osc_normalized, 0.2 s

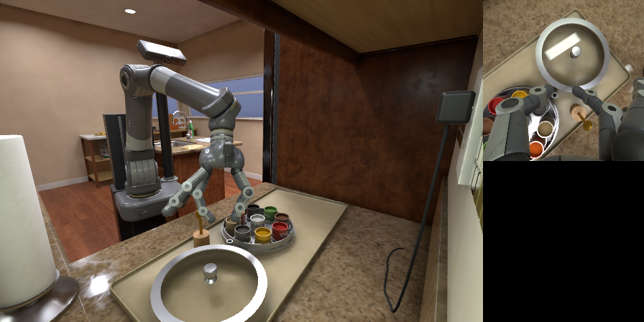R 661 39 127, 37 -26 -89, -47 -88 6, 35, tips 0 -31 175, 30 122 159, 0 27 177, -30 124 158. Camera 1065 -210 371, -77 59 -24, 61 79 -1

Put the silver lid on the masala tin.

[0.173, -0.184, -0.007, -0.030, 0.017, 0.208, 0.49, 0.000, 0.000, 0.000, 0.000, 0.000, 0.000, 0.000, 0.000, 0.000, 0.000, 0.000, 0.000]
